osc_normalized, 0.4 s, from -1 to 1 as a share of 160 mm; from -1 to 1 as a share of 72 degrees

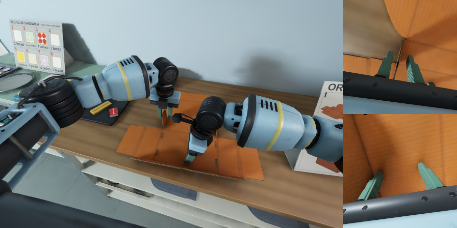R 461 9 16, 0 21 -98, 100 1 0, 76. L 590 130 47, -1 3 -100, 1 -100 -3, 30. Base. Camera 174 16 491, 69 14 -71, 20 -98 0

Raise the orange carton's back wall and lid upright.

[0.000, 0.000, 0.000, 0.000, 0.000, 0.000, -0.39, 0.010, 0.006, -0.001, 0.000, 0.000, 0.000, 0.46, 0.000, 0.000, 0.000]
